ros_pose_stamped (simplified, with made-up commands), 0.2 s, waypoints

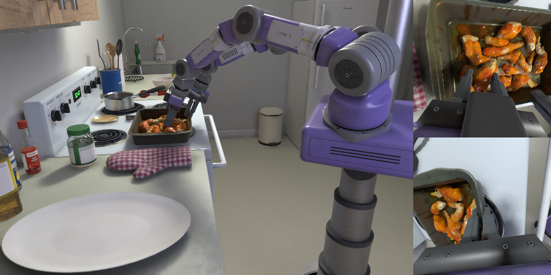R 691 -193 57, 35 20 -91, -79 -46 -41, 10. L 672 -13 87, 42 -4 -91, 30 -94 17, 39. Camera 19 975 475, 42 -83 -37, -90 -44 -3
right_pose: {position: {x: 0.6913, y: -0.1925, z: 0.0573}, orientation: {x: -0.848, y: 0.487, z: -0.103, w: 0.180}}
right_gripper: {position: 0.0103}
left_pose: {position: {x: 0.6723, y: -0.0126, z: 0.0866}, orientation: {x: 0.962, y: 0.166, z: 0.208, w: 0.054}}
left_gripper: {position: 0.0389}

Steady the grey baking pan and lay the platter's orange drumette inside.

right_pose: {position: {x: 0.6915, y: -0.1922, z: 0.0572}, orientation: {x: -0.847, y: 0.489, z: -0.103, w: 0.180}}
right_gripper: {position: 0.0077}
left_pose: {position: {x: 0.6708, y: -0.0129, z: 0.0808}, orientation: {x: 0.960, y: 0.182, z: 0.209, w: 0.051}}
left_gripper: {position: 0.0373}
